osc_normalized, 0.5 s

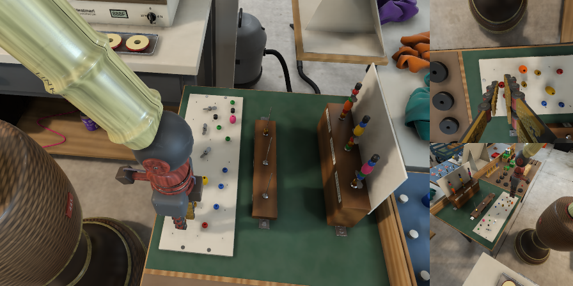R 482 -122 56, 0 0 -100, 26 96 0, 11. Camera 514 -365 665, 9 57 -82, 99 -16 -1

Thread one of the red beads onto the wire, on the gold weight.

[0.455, 0.407, 0.364, 0.000, 0.000, 0.000, 0.87]
